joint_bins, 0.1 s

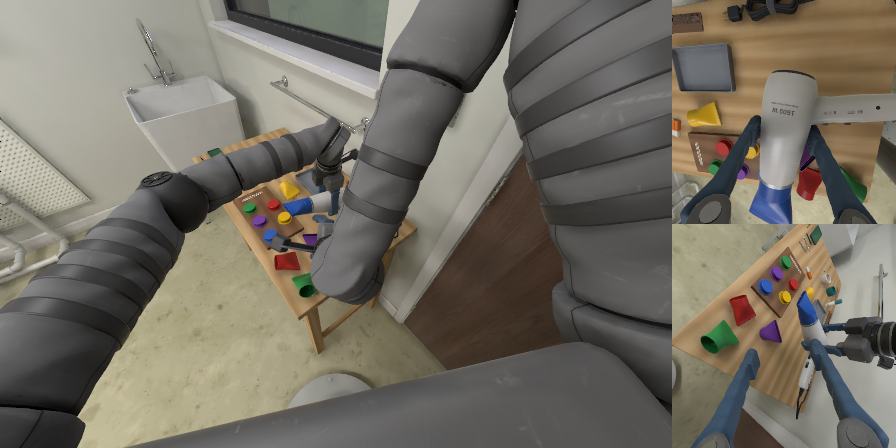R joints 133 -4 -136 143 -160 80 -122, 428 -34 208, 74 9 -66, 67 -20 72, 80. L joints 82 -2 -88 61 -141 102 -41, 628 -86 133, 21 2 -98, -94 -28 -20, 69. Camera 96 -15 643, 64 -12 -76, -18 -98 0

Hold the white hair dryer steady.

128 128 128 128 128 128 128 164 124 129 132 128 129 117 120 122
